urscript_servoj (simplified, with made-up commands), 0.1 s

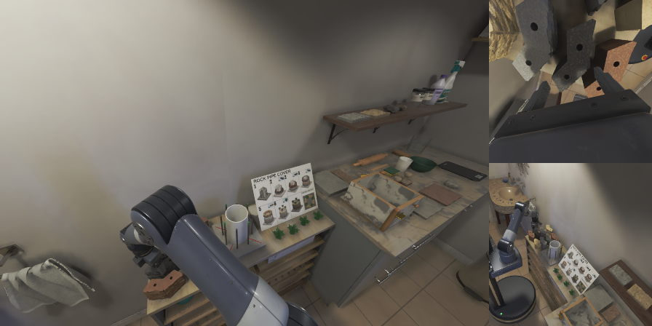R joints -37 57 71 0 51 -93, 489 321 100, 1 0 -100, -77 -64 0, 89. Torso joints 582. Base. Camera 23 119 829, 77 -34 -54, -40 -92 0
servoj([-0.6428, 1.0026, 1.2464, -0.0039, 0.8861, -1.6173])
rq_move(49)
set_torso([0.582])
set_base([0.000, 0.000, 0.0000])

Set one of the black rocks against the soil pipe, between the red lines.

servoj([-0.6424, 1.0257, 1.2446, -0.0038, 0.8630, -1.6174])
set_base([0.000, 0.000, 0.0001])
